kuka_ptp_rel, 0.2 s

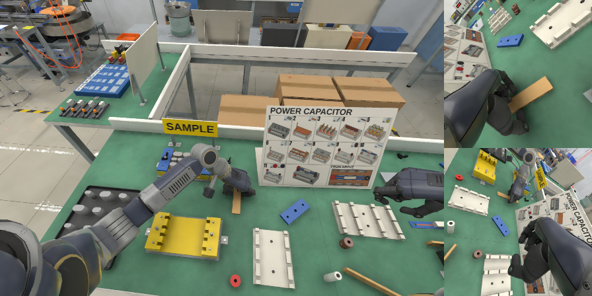R joints 94 61 -61 101 100 -105 -59, 332 -378 208, 0 0 -100, 41 91 0, 13, tips 17 27 106, 17 66 108, 6 44 74, -10 40 66, -22 40 59. L joints 24 33 -63 81 59 -74 -55, 425 -16 -4, -1 0 -100, 1 100 0, 23, tips 16 -21 106, 17 -73 107, 6 -43 73, -10 -40 64, -22 -40 57. Torso joints 588. Base. Head 6 50. Camera 109 7 645, 64 7 -77, 11 -99 0

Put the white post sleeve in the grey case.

R: PTP_REL {A1 -0.09, A2 0.00, A3 -0.04, A4 -0.10, A5 -0.06, A6 0.04, A7 -0.03}
R: GRIP(12.8)
L: PTP_REL {A1 0.25, A2 -0.17, A3 -0.47, A4 -0.55, A5 0.11, A6 0.59, A7 -0.50}
L: GRIP(23.0)
L: SET_little({little_x -0.3, little_y 0.0, little_z 1.6})
